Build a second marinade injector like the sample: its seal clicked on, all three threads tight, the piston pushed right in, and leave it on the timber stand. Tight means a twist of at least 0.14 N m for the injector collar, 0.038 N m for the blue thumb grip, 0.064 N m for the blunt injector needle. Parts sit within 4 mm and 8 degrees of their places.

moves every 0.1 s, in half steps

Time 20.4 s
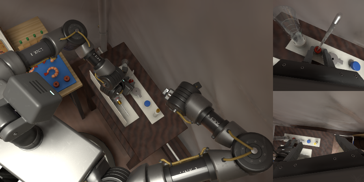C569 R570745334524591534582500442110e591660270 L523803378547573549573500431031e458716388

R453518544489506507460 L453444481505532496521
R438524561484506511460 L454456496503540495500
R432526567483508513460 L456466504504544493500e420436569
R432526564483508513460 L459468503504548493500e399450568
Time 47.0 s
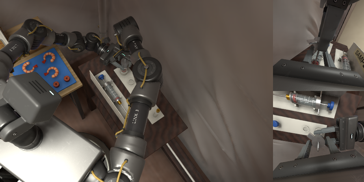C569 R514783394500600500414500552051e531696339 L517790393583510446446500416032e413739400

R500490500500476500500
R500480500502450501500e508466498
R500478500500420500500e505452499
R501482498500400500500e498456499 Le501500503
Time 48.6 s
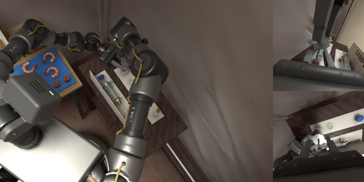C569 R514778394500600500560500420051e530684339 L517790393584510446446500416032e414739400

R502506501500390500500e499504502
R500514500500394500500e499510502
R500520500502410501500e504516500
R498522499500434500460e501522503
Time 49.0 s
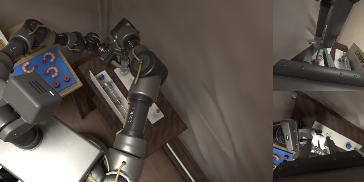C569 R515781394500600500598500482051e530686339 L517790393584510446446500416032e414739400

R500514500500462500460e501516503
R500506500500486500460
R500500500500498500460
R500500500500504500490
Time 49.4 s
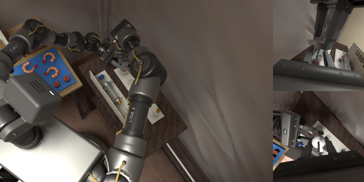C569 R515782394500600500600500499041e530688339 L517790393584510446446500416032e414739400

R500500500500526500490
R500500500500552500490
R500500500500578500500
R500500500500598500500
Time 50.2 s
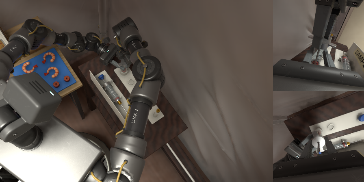C569 R515783394500600500541500409041e531694339 L517790393583510446446500416032e414739400

R500500500500610500500e500498500
R500502500500608500500e499498502
R500502500500610500500
R500502500500610500500e500504500
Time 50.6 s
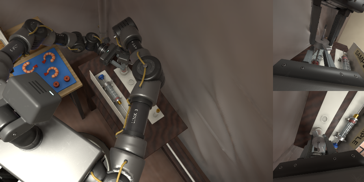C569 R514783394500600500462500407041e531694339 L517790393584510446446500416032e414739400

R500500500500610500500e499496502
R500500500500610500500e499498502
R500500500500610500500e500502500
R500502500500610500500e498502499
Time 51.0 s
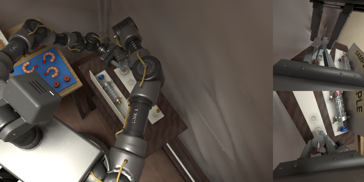C569 R515783394500600500407500464041e531694339 L517790393583510446446500416032e414739400

R500502500500610500500e498502499
R500502500500608500500
R500500500500590500500
R500500500502568501500
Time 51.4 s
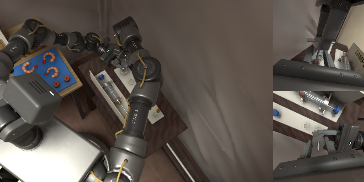C569 R515783394500600500407501537041e531696339 L517790393583510446446500416032e414739400

R500500500502536501500
hold
R500500500499502502500
hold
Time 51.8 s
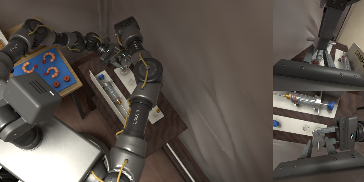C569 R515783394500600500414500552041e531697339 L517790393583511446446500416032e414739400

R500500500500500500500
hold
R500500500500500500514
R500500500500500500510
hold
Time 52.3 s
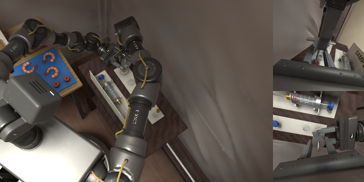C569 R515783394500600500414500552046e531697339 L517790393583510446446500416032e414739400

hold
R500498500500496500500
R500490500500476500500e500482500
R500480500500450500500e502462501
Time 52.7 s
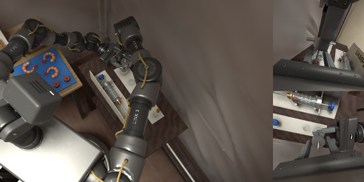C569 R514782395500600500411500546051e531696339 L517790393583510446446500416032e414739400

R501478498500420500500e501452498
R499482497500400500500e503460499
R500488500500390500500
R500496500500388500500
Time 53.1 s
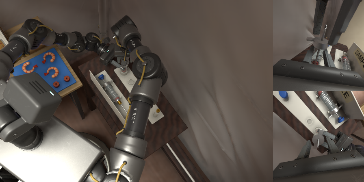C569 R514778394500600500402500480051e531687339 L517790393583510446446500416032e414739400

R500500500500388500500
R500500500500388500500
R500500500500388500500e500486500
R500500500500388500500e504502500
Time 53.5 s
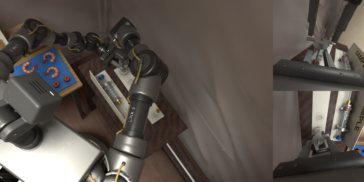C569 R514778394500600500448500414051e530683339 L517790393583510446446500416032e414739400

R500500500500390500500
R501500498500388500500e503500499
R500498500500388500500e500502500
R500500500500388500500e500500500
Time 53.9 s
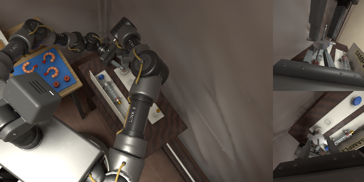C569 R514778394500600500526500403051e530684339 L517790393584510446446500416032e414739400

R500500500500388500500e500498500
R500500500500388500500e500498500
R500498500500388500500e504502500
R500500500500390500500e504502500
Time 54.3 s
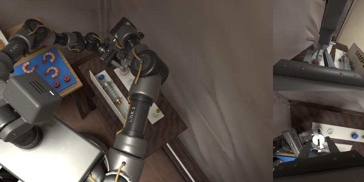C569 R514778394500600500589500454051e530684339 L517790393583510446446500416032e414739400

R500500500500390500500e500500500
R500500500500388500500e500498500
R500500500500388500500e500500500
R500500500500388500500e500498500
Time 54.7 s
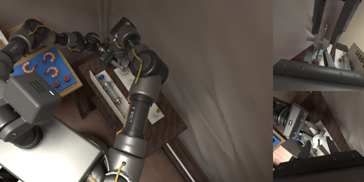C569 R514778394500600500594500533051e530683339 L517790393584510446446500416032e414739400

R500500500500388500500e500498500
R500498500500390500500e500498500
R500500500500390500500e504504500
R500500500500388500500
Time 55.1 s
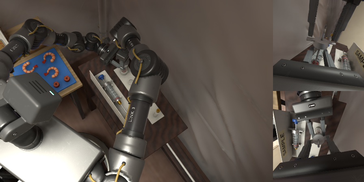C569 R514778394500600500541500591051e530684339 L517790393584510446446500416032e414739400

R500500500500388500500e500496500
R500500500500390500500
R501508498500410500500
R501514498500432500500
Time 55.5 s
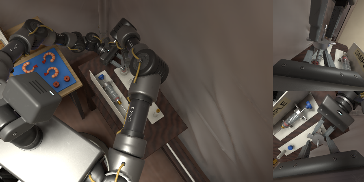C569 R515779394500600500466500594051e529682339 L517790393584510446446500416032e414739400

R500520500500464500500
R500520500500488500460
R500514500500498500460
R500506500500500500460
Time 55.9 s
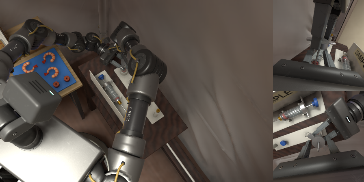C569 R514783394500600500451500587047e528683339 L517790393584510446446500416032e414739400

R500500500500502500460
R500500500500502500490
R500500500500500500490
R500500500500504500490
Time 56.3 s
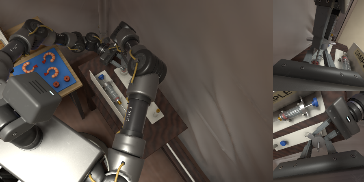C569 R515783394500600500451500587041e528683339 L517790393584510446446500416032e414739400

R500500500500524500500
R500502500500550500500
R500502500500580500500
R500502500500600500500
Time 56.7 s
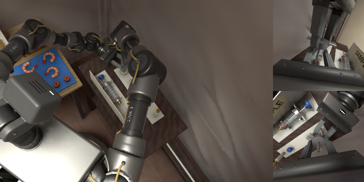C569 R514783394500600500484500599041e529686339 L517790393583510446446500416032e414739400

R500504500500610500500
R500504500502612501500
R500504500502614501500
R500504500499614502500
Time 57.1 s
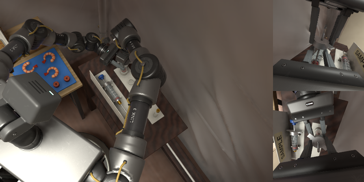C569 R514783394500600500560500580041e531691339 L517790393583510446446500416032e414739400

R500504500500614500500
R500504500500614500500e502516497
R500504500500612500500e500504500
R500504500500614500500e500500500
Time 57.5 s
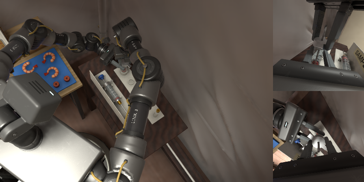C569 R515783394500600500599500510041e531694339 L517790393583510446446500416032e414739400

R500504500500614500500e500502500
R500504500500612500500e500500500
R500504500500614500500e498500499
R500504500500614500500e500504500
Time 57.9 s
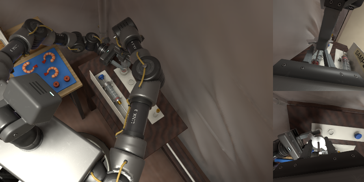C569 R514783394500600500575500433041e531694339 L517790393583510446446500416032e414739400

R500504500500614500500e500502500
R500502500500612500500e500502500
R500502500500612500500e500504500
R500502500500612500500e500506500
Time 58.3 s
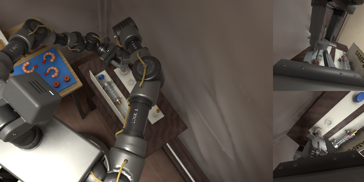C569 R514783394500600500502500400041e531694339 L517790393583510446445500416032e414739400

R500502500500612500500e501504498
R500502500500614500500e500500500
R500502500500616500500e498494499
R502502501500612500500
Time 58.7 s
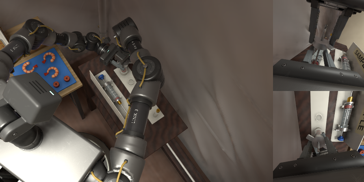C569 R514783394500600500428500430042e531694339 L517790393583510445445500417032e414739400

R501502498500594500500e502498501
R500502500500570500500
R503502499500540500500
hold
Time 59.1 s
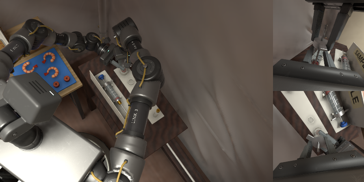C569 R514783394500600500403500474041e531694339 L517790393583510445445500416032e414739400

R500502500500504500500
hold
hold
R500502500500500500514 L500500500500500500514
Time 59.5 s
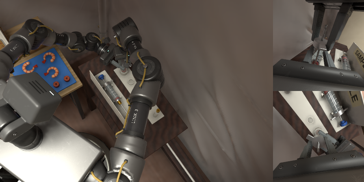C569 R514783394500600500403500476041e531694339 L517790393583510446445500416032e414739400

R500502500500500500508
hold
hold
R501494498500498500500 L496500502
